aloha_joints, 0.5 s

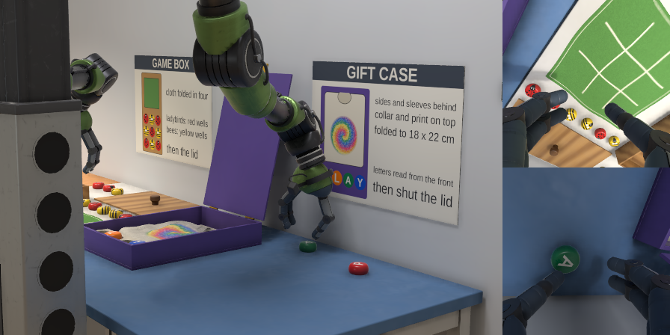R joints -16 15 57 -27 -71 -71, 545 -99 52, 9 29 -95, -15 95 27, 50, tips 0 -34 146, 12 33 147, -12 33 146. L joints 26 -13 105 -41 -84 -89, 342 433 156, 11 7 -99, -40 92 2, 43, tips 0 30 145, 12 -30 147, -12 -29 147. Torso joints 835. Base. Camera -824 -1128 454, 75 64 -16, 65 -76 0
[0.461, -0.228, 1.833, -0.715, -1.467, -1.552, 0.34, 0.000, 0.030, 0.145, 0.012, -0.030, 0.147, -0.012, -0.029, 0.147, -0.280, 0.266, 0.996, -0.463, -1.238, -1.235, 0.40, 0.000, -0.034, 0.146, 0.012, 0.033, 0.147, -0.012, 0.033, 0.146, 0.835, 0.000, 0.000, 0.000]

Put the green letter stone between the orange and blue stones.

[0.461, -0.228, 1.834, -0.715, -1.467, -1.552, 0.34, 0.000, 0.030, 0.145, 0.012, -0.030, 0.147, -0.012, -0.030, 0.147, -0.353, 0.322, 0.871, -0.692, -1.225, -1.324, 0.40, 0.000, -0.034, 0.146, 0.012, 0.033, 0.147, -0.012, 0.033, 0.146, 0.835, 0.000, 0.000, 0.000]
